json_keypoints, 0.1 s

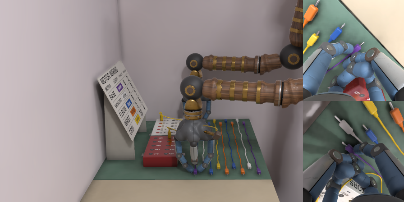R 567 -334 19, 0 0 -100, -7 100 0, 0, tips 0 17 152, 14 0 179, 0 -24 112, -13 0 179. L 567 176 19, 0 0 -100, 1 100 0, 0, tips 0 -17 150, 14 0 178, 0 24 112, -14 0 179. Base. Camera 522 1474 600, 14 -96 -25, -99 -12 -6
{"right": {"points": [567.8, -334.0, 138.9, 568.1, -344.0, 18.9, 566.7, -324.1, 18.9], "thumb": [0.0, 17.4, 151.7], "index": [13.7, 0.1, 178.9], "middle": [0.0, -23.8, 112.1], "ring": [-13.3, 0.3, 178.7]}, "left": {"points": [567.2, 175.3, 138.8, 567.4, 185.8, 18.8, 567.2, 165.8, 18.7], "thumb": [0.0, -17.1, 150.5], "index": [13.6, 0.1, 178.3], "middle": [0.0, 24.1, 112.1], "ring": [-13.8, -0.1, 178.7]}, "base": [0.0, 0.0, 0.000]}

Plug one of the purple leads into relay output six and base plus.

{"right": {"points": [567.8, -334.5, 143.9, 568.1, -344.5, 23.9, 566.7, -324.5, 23.9], "thumb": [0.0, 20.3, 148.6], "index": [6.1, 0.0, 174.9], "middle": [0.0, -25.7, 113.5], "ring": [-5.8, -0.8, 175.3]}, "left": {"points": [567.3, 174.8, 145.0, 567.5, 185.6, 25.1, 567.2, 165.1, 25.0], "thumb": [0.0, -20.5, 147.2], "index": [6.9, 0.1, 175.3], "middle": [0.0, 25.7, 112.9], "ring": [-7.0, -0.1, 175.3]}, "base": [0.2, 0.0, 0.000]}
